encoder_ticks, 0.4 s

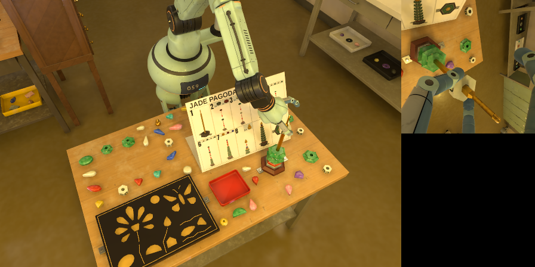R joints 4 29 93 46 55 -79, 544 111 254, 10 58 -81, 65 58 49, 72, tips 0 -15 150, 66 38 146, -34 21 148. Torso joints 270. Base. Camera 991 -418 1029, -55 26 -79, 44 90 -2
2089,2378,3103,2567,2677,1147,72,0,-15,150,66,38,146,-34,21,148,270,0,0,2048

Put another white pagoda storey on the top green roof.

2089,2421,3114,2595,2640,1099,55,0,-6,145,66,38,146,-27,15,147,270,0,0,2048
